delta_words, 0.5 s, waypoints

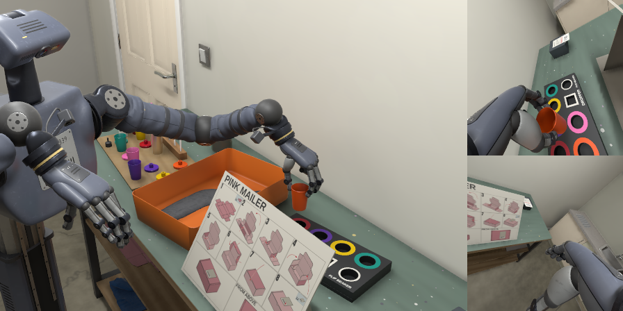R -249 510 748, 0 100 0, 96 0 -29, 96, tips 15 -12 123, 21 106 124, 4 106 125, -13 107 122, -28 104 102. L 167 692 1190, 0 100 0, -86 0 51, 40, tips 15 -18 124, 24 -73 126, 6 -74 125, -10 -43 56, -22 -41 51. Base. Camera 1783, -1 44 90, 100 2 0

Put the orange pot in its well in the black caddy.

R right 0 tipaway 0 L left 41 down 62 away 27 cw 20 close 15t501489498i499506499m500507498r500501500l500500500 B500500500
